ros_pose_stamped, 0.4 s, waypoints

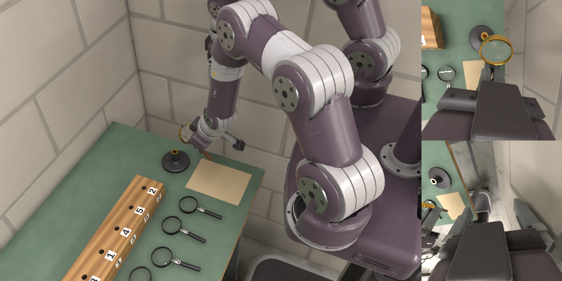R 446 -282 1039, 0 0 -100, 0 -100 0, 94. L 423 -63 944, 38 -25 -89, -23 -96 17, 10. Camera 107 593 1742, 27 -63 -73, -92 -39 0
right_pose: {position: {x: 0.4459, y: -0.2824, z: 1.0392}, orientation: {x: -1.000, y: 0.000, z: 0.001, w: 0.001}}
right_gripper: {position: 0.0940}
left_pose: {position: {x: 0.4232, y: -0.0633, z: 0.9436}, orientation: {x: 0.967, y: -0.095, z: 0.208, w: 0.110}}
left_gripper: {position: 0.0096}

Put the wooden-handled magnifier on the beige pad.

right_pose: {position: {x: 0.4459, y: -0.2826, z: 1.0392}, orientation: {x: -1.000, y: 0.000, z: 0.001, w: 0.000}}
left_pose: {position: {x: 0.3811, y: -0.0547, z: 0.9100}, orientation: {x: 0.998, y: -0.052, z: -0.022, w: 0.017}}
left_gripper: {position: 0.0001}
